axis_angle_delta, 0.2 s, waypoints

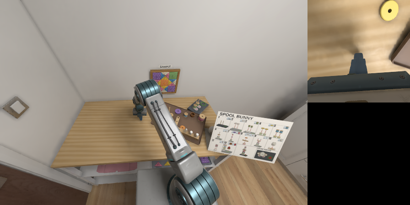R 597 218 788, -1 -1 -100, -12 -99 1, 0. Base. Camera 5 145 1562, 71 -5 -70, -7 -100 0

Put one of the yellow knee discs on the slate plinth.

position: 0.3 -0.2 1.9; gripper: 4.0
